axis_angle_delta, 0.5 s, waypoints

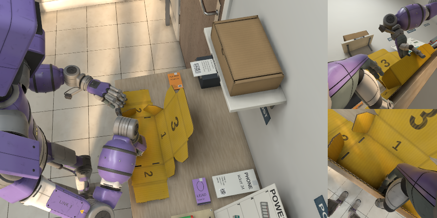R 316 -31 34, -55 -1 -83, 83 2 -55, 14, tips 15 31 124, 20 60 125, 4 61 125, -12 58 122. L 300 164 48, 60 -45 -67, -53 41 -75, 66, tips 15 -7 124, 21 -87 126, 4 -87 125, -13 -88 122. Base. Camera 392 -522 1214, 7 47 -88, 98 -18 -2

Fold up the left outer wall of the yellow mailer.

right position: 2.1 0.0 2.7; rotation: 0.00 1.00 0.01 12.4; gripper: 1.3; thumb: 0.1 0.1 0.0; middle: 0.0 0.2 0.1; ring: 0.0 -0.1 -0.1
left position: 1.2 -0.2 -0.1; rotation: -0.13 0.97 -0.19 0.1; gripper: 6.6; thumb: 0.0 0.0 0.0; index: 0.0 0.0 0.0; middle: 0.0 0.0 0.0; ring: 0.0 -0.1 0.0
base: 0.0 0.0 0.0
